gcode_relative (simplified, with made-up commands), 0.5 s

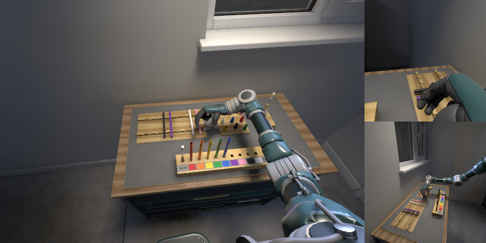R 535 -177 122, -35 53 -77, 59 76 25, 19, tips 15 30 124, 24 64 125, 6 63 125, -10 41 66, -21 39 60. Base. Head -10 52. Camera 128 -18 716, 60 -11 -79, -18 -98 0

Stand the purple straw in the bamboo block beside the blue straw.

G91 G1 X35.9 Y51.2 Z-17.0 A-12.6 B-12.7 C11.9 S18.4
